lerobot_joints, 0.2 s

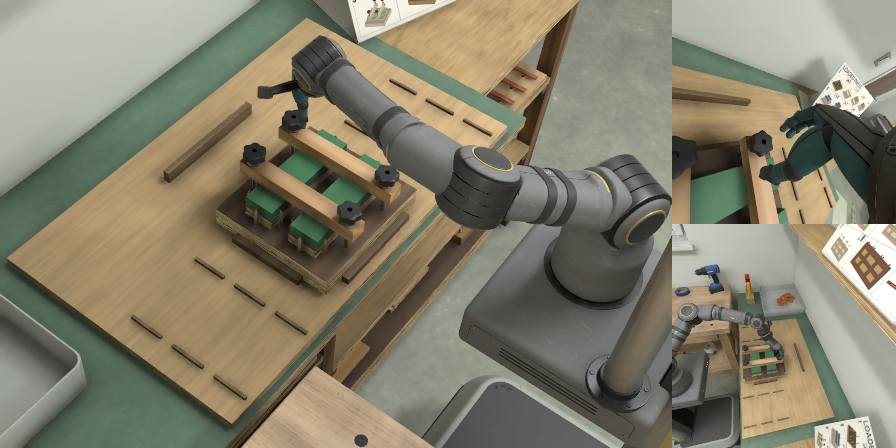R joints -64 65 -81 87 42 52 39, 578 56 180, 1 1 -100, 65 -76 0, 55, tips 12 6 104, 18 74 105, 4 73 105. Torso joints 544. Base. Camera -111 1003 1326, 34 -53 -78, -80 -60 6
{"j1.pos": -63.8, "j2.pos": 65.0, "j3.pos": -80.8, "j4.pos": 86.7, "j5.pos": 42.4, "j6.pos": 51.9, "j7.pos": 39.0, "grip.pos": 68, "thumb_x.pos": 12.2, "thumb_y.pos": 5.7, "thumb_z.pos": 104.2, "index_x.pos": 18.1, "index_y.pos": 73.6, "index_z.pos": 105.5, "middle_x.pos": 3.6, "middle_y.pos": 73.0, "middle_z.pos": 105.2, "t1.pos": 543.8, "forward.pos": 0.0, "left.pos": 0.0, "turn_left.pos": 0.0}

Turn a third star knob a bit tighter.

{"j1.pos": -72.2, "j2.pos": 55.7, "j3.pos": -83.7, "j4.pos": 98.2, "j5.pos": 41.4, "j6.pos": 45.6, "j7.pos": 26.0, "grip.pos": 68, "thumb_x.pos": 12.5, "thumb_y.pos": 4.9, "thumb_z.pos": 104.9, "index_x.pos": 18.1, "index_y.pos": 73.4, "index_z.pos": 105.5, "middle_x.pos": 3.6, "middle_y.pos": 72.8, "middle_z.pos": 105.2, "t1.pos": 544.0, "forward.pos": 0.2, "left.pos": 0.1, "turn_left.pos": 0.0}
